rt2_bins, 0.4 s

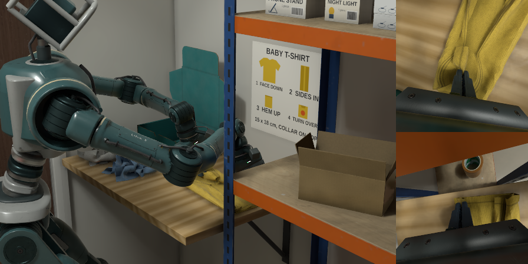R 583 -192 23, 25 -30 -92, -91 -39 -12, 3. L 487 22 33, 29 -7 -96, -89 -39 -24, 3. Base. Camera -91 -1658 754, 30 90 -31, 95 -32 -1

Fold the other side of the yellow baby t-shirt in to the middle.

0 128 128 126 128 128 128 254 127 128 124 129 126 128 247 128 128 128
